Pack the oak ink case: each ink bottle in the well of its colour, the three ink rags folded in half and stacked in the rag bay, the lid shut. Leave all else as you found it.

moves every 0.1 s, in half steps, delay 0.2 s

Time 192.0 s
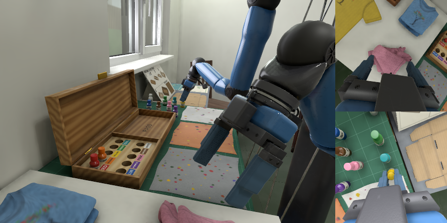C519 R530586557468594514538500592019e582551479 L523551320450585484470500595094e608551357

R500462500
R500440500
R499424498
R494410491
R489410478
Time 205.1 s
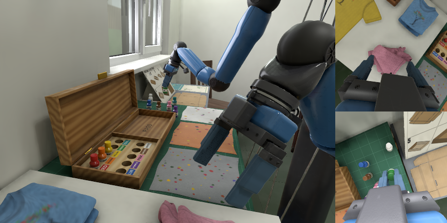C519 R503565560468594513539500592019e566544496 L523551320450585484470500595094e608551357

R470496398498492501500
R470500398498492501500
R471502400500492500500
R471500400500492500500
R471500400497492499500
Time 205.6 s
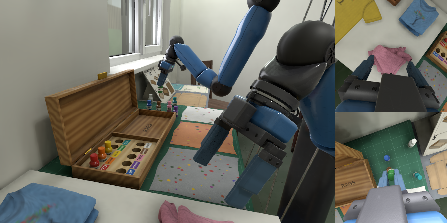C519 R495560535468594512533500595019e566547485 L523551320450585484470500595094e608551357

R471500400497492499500
R471500400498494501500
R471500400498494501500
R471498400500492500500
R471498400500492500500
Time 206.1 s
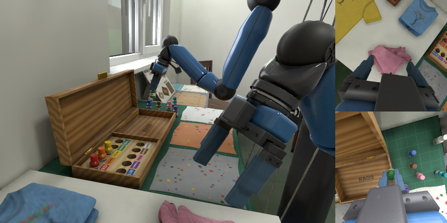C519 R487560507467594509526500596019e567549475 L523551320450585484470500595094e608551357

R471500400498492501500
R471500400498492501500
R471498400498494501500
R471498400498494501500
R471500400500492500500
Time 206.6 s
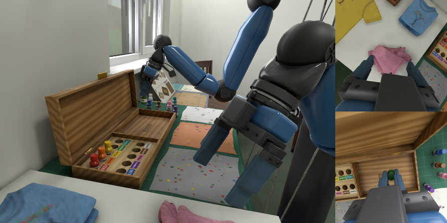C519 R478560479467594507520500598019e565549468 L523551320450585484470500595094e608551357

R471500400500492500500
R471498400498492501500
R474498401498492501500
R472498402500494500500
R471498400500494500500
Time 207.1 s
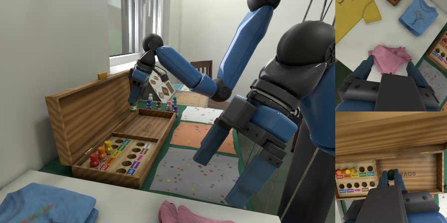C519 R470560452466594505513500599019e557546460 L523551320450585484470500595094e608551357

R471502400498492501500
R473514405498492501500
R477528415498494501500
R485546446498496501500
R493560477
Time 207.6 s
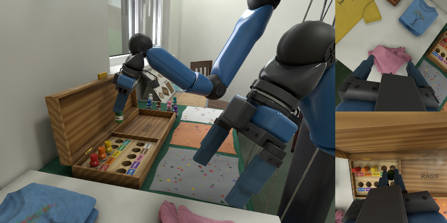C519 R462562424466594503507499600019e549541450 L523551320450585484470500595094e608551357

R499558496
R501548502
R501534502
R503522501
R503510501
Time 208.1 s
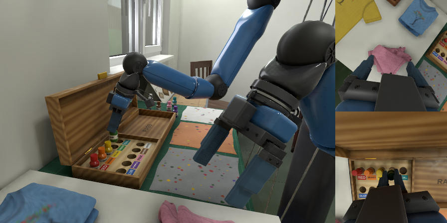C519 R460576417466594502505500600019e550541448 L523551320450585484470500595094e608551357

hold
hold
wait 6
R500502500
hold
R500504500
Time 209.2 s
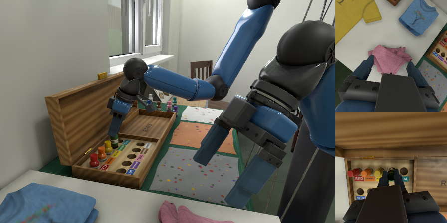C519 R460579417466594501505500600019e551542448 L523551320450585484470500595094e608551357

R500506500
R500508500
R500510500
R500510500
R500510500
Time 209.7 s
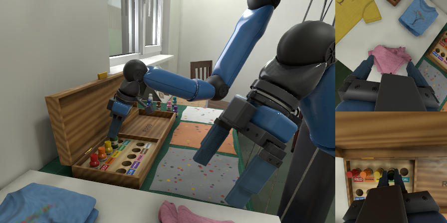C519 R460580417466594501505500600019e551542448 L523551320450585484470500595094e608551357

R500510500
R500510500
R500510500
R502510499
R502508499
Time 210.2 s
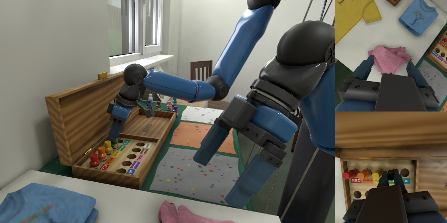C519 R460583417466594501505500600019e551542449 L523551320450585484470500595094e608551357

R500504500
hold
hold
R500502500500500500515 L500500500
R500502500500500500512
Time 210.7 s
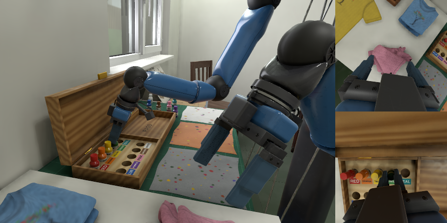C519 R460585417466594501505500600019e552542449 L523551320450585484470500595094e608551357

hold
hold
hold
hold
hold
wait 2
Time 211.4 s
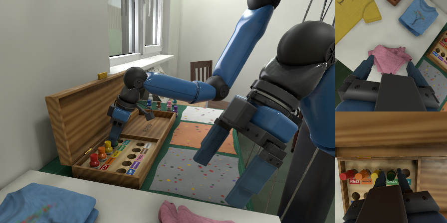C519 R460585417466594502505500600031e552542449 L523551320450585484470500595094e608551357

hold
R500482500
R501462502
R504444509
R509438522
R521454552500502500500
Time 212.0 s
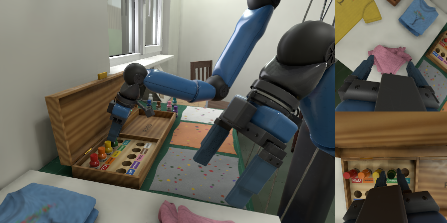C519 R460581417466594501505500600031e551542449 L523551320450585484470500595094e608551357

R532478582502506499500
R538492595502508499500
R537498599500508500500
R537502599500508500500
R539502599502508499500
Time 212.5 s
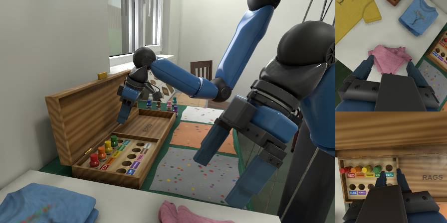C519 R466571433466594503508500600031e557545455 L523551320450585484470500595094e608551357

R538500597502506499500
R538500597500506500500
R538500597500508500500
R538500597502508499500
R538502597502508499500
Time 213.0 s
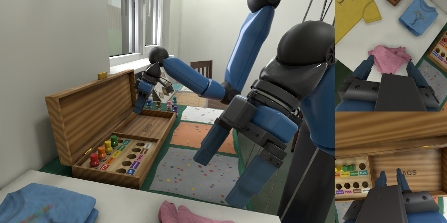C519 R477571459466594504515501599031e569550464 L523551320450585484470500595094e608551357

R538500597502508499500
R538500597502506499500
R538500597500506500500
R539500599500508500500
R539500599502508499500
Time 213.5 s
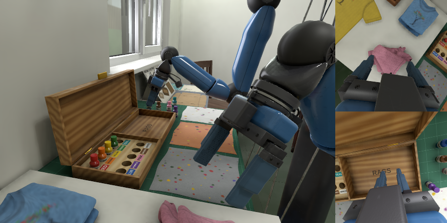C519 R488571486467594507521500598031e578551468 L523551320450585484470500595094e608551357

R538500597502508499500
R538500597502508499500
R537500597502506499500
R537500597502506499500
R538500597502508499500
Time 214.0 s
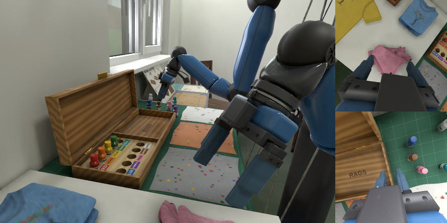C519 R499571513467594509528500596031e580551471 L523551320450585484470500595094e608551357

R538498597500508500500
R537498597500508500500
R538500597502508499500
R538504597502508499500
R535512589502508499500
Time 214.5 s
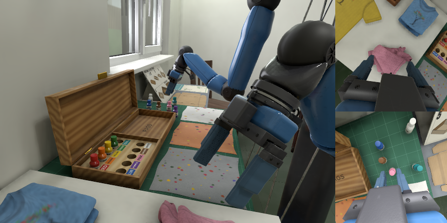C519 R509571540467594511534501594031e577550479 L523551320450585484470500595094e608551357

R525532563
R514552535
R506554515
R501544502
R499530498
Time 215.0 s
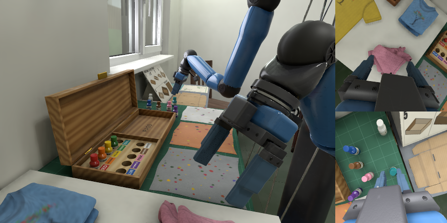C519 R518578559468594513538500592031e576549487 L523550320450585484470500595094e608551357

R500518500
R500510500
R500506500
hold
hold
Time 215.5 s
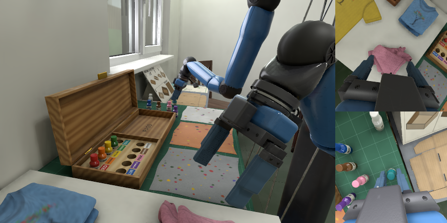C519 R518586560468594514538500592031e577549485 L523551320450585484470500595094e608551357

hold
R500498500500500500494
hold
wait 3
R500500500500500500494
hold
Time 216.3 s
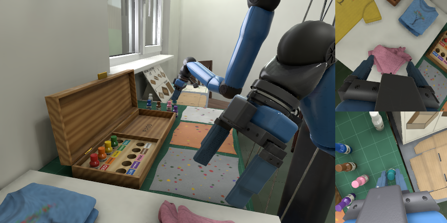C519 R518586560469594514538500592025e577549485 L523551320450585484470500595094e608551357

R500500500500500500494
hold
hold
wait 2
R500482500
R500462500
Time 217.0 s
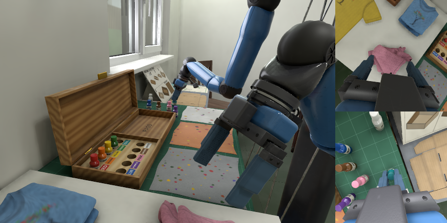C519 R518586560469594514538499592019e577549485 L523551320450585484470500595094e608551357

R500440500
R501424497
R496410491
R491410478
R477438447498496501500
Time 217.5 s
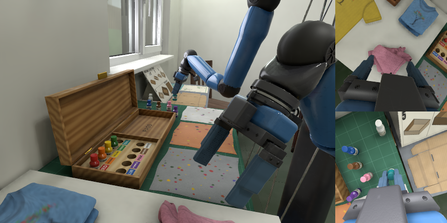C519 R518574560468594514539499592019e575548488 L523551320450585484470500595094e608551357

R465468417498492501500
R459490402499492498500
R458498400500492500500
R461500401498492501500
R461500401498492501500
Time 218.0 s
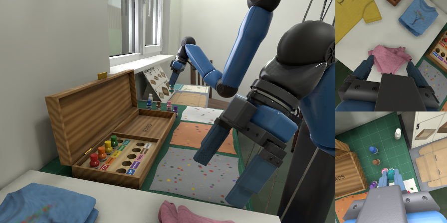C519 R511560543468594512535499594019e573549485 L523551320450585484470500595094e608551357

R459500402498492501500
R458500400498492501500
R458500400500492500500
R458500400500492500500
R458498400498492501500
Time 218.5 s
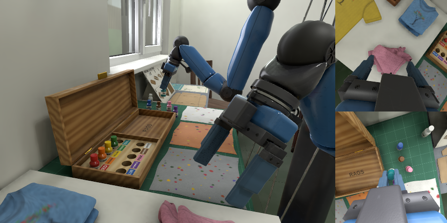C519 R499560516468594510528500596019e574550475 L523551320450585484470500595094e608551357

R459498402498492501500
R459500402498492501500
R459500402498492501500
R460500400498492501500
R461498401498492501500
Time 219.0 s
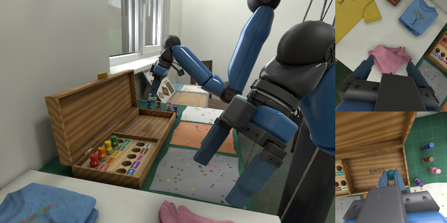C519 R488560489467594508521499598019e571550470 L523551320450585484470500595094e608551357

R459498402500492500500
R459500402500492500500
R458500400498492501500
R459498402498492501500
R459498402498492501500
